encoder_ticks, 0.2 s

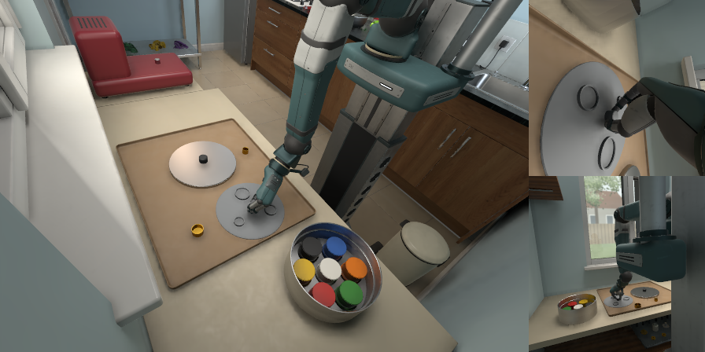R joints -11 73 112 -51 -41, 530 79 23, 31 -34 -89, 74 67 0, 7, tips 15 30 124, 15 61 125, 6 44 70. Torso joints 827. Base. Camera 815 434 626, -46 -53 -71, -83 54 14
1925,2884,3327,1469,1587,7,15,30,124,15,61,125,6,44,70,827,0,0,2048

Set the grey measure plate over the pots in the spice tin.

1933,2862,3325,1525,1670,0,17,50,117,18,42,118,6,44,67,827,0,0,2048
